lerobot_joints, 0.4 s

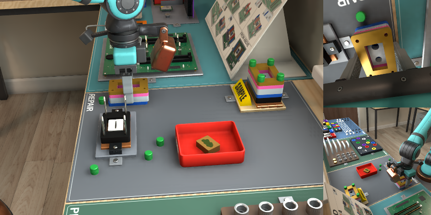R joints -44 3 116 -1 60 20, 478 405 23, 0 -1 -100, -41 91 -1, 58. Camera 851 -328 506, -31 78 -55, 94 35 -3
{"j1.pos": -44.3, "j2.pos": 3.4, "j3.pos": 116.3, "j4.pos": -0.6, "j5.pos": 60.3, "j6.pos": 20.4, "grip.pos": 53}

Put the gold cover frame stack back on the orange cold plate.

{"j1.pos": -44.4, "j2.pos": 3.1, "j3.pos": 116.6, "j4.pos": -0.6, "j5.pos": 60.2, "j6.pos": 20.5, "grip.pos": 43}
